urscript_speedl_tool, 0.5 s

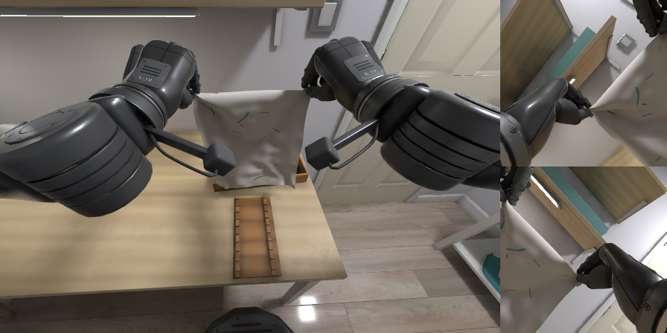R 114 131 338, -8 57 82, -33 -79 52, 0, tips 15 40 125, 21 53 126, 4 49 127, -12 47 122, -28 49 110. L -106 133 319, -7 58 81, -22 79 -58, 0, tips 14 -38 125, 23 -50 126, 3 -50 126, -12 -47 122, -28 -49 109. Base. Head -3 36. Camera 497, 0 72 69, 100 -1 0

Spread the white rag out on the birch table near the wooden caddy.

speedl(in_tool([0.003, 0.001, -0.002, 0.00, 0.00, 0.00]), a=5) # right
rq_move(255) # right
set_thumb([0.000, 0.000, 0.000]) # right
set_index([0.000, 0.000, 0.000]) # right
set_middle([0.000, 0.000, 0.000]) # right
set_ring([0.000, 0.000, 0.000]) # right
set_little([0.000, 0.000, 0.000]) # right
speedl(in_tool([-0.003, 0.001, -0.002, 0.00, 0.00, 0.00]), a=5) # left
rq_move(255) # left
set_thumb([0.000, 0.000, 0.000]) # left
set_index([0.000, 0.000, 0.000]) # left
set_middle([0.000, 0.000, 0.000]) # left
set_ring([0.000, 0.000, 0.000]) # left
set_little([0.000, 0.000, 0.000]) # left
set_base([0.013, -0.059, 0.000])
set_head([0.00, 0.00])
